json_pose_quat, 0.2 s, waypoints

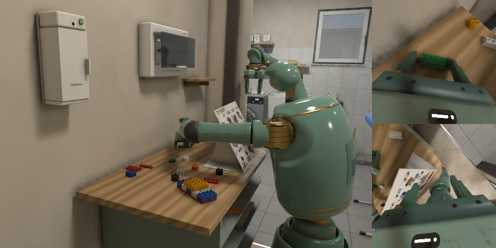R 432 -270 1140, 0 1 -100, -49 -87 0, 77. L 720 -7 836, 51 -54 -67, -72 -69 0, 81. Base. Camera -188 1291 1276, 56 -81 -20, -82 -57 2
{"right": {"position": [0.432, -0.270, 1.140], "rotation": [0.002, -0.968, 0.252, 0.003], "gripper": 0.077}, "left": {"position": [0.720, -0.007, 0.836], "rotation": [0.162, 0.839, -0.359, 0.376], "gripper": 0.081}, "base": [0.000, 0.000, 0.000]}

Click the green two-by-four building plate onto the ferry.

{"right": {"rotation": [0.003, -0.967, 0.253, 0.004]}, "left": {"position": [0.719, -0.006, 0.835], "gripper": 0.041}}
